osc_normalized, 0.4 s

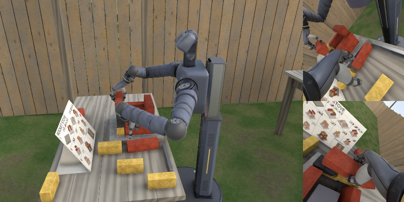R 501 -69 248, 0 0 -100, 98 18 0, 44, tips 16 17 124, 21 76 125, 4 76 126, -12 76 121, -28 75 109. L 362 269 206, 0 0 -100, 22 98 0, 73, tips 15 -3 125, 21 -90 126, 4 -90 126, -12 -90 122, -27 -92 108. Base. Camera 199 1432 951, 5 -90 -43, -100 -5 0

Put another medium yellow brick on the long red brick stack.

[0.000, 0.000, 0.000, 0.000, 0.000, 0.000, 0.38, -0.011, -0.001, 0.000, 0.000, 0.000, 0.000, 0.000, 0.000, 0.000, 0.000, 0.000, 0.000, 0.000, 0.000, 0.000, 0.063, 0.386, -0.370, 0.001, 0.003, 0.395, -0.52, 0.000, 0.000, 0.000, 0.000, 0.000, 0.000, 0.000, 0.000, 0.000, 0.000, 0.000, 0.000, 0.000, 0.000, 0.000, 0.000, 0.000, 0.000]
